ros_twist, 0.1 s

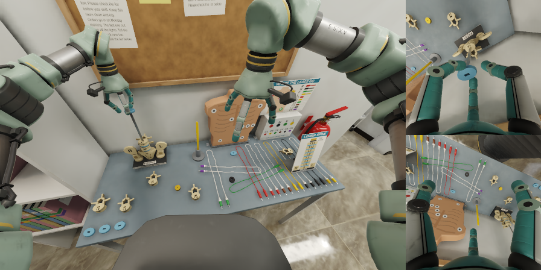R 432 -133 1220, 0 0 -100, 0 100 0, 142, tips 0 -82 147, 71 41 147, -71 41 147. L 612 324 1147, -2 1 -100, -17 99 2, 34, tips 0 25 147, 21 -12 147, -22 -13 147. Base. Camera 110 -1 1470, 72 -1 -69, -2 -100 0

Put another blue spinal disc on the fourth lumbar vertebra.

right_twist: {linear: {x: -0.003, y: -0.001, z: 0.001}, angular: {x: 0.00, y: 0.00, z: 0.00}}
right_gripper: {position: 0.142}
right_thumb: {thumb_x: 0.000, thumb_y: 0.000, thumb_z: 0.000}
right_index: {index_x: 0.000, index_y: 0.000, index_z: 0.000}
right_middle: {middle_x: 0.000, middle_y: 0.000, middle_z: 0.000}
left_twist: {linear: {x: -0.006, y: 0.005, z: -0.049}, angular: {x: -0.26, y: 0.01, z: 0.07}}
left_gripper: {position: 0.019}
left_thumb: {thumb_x: 0.000, thumb_y: 0.000, thumb_z: 0.000}
left_index: {index_x: 0.000, index_y: 0.000, index_z: 0.000}
left_middle: {middle_x: 0.000, middle_y: 0.000, middle_z: 0.000}
cmd_vel: {linear: {x: 0.000, y: 0.000}, angular: {z: 0.00}}
